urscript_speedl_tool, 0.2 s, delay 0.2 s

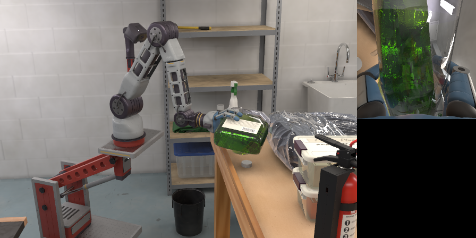R 234 516 1477, 87 1 -49, -7 -99 -15, 80, tips 18 -55 145, 18 41 147, -18 38 147, -18 -57 145. Base. Camera 702, -1 31 95, 100 2 0

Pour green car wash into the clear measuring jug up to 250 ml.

speedl(in_tool([0.000, 0.000, 0.000, 0.00, 0.00, 0.00]), a=5)
rq_move(124)
set_thumb([0.000, 0.000, 0.000])
set_index([0.000, 0.000, 0.000])
set_middle([0.000, 0.000, 0.000])
set_ring([0.000, 0.000, 0.000])
set_base([0.000, 0.000, 0.00])
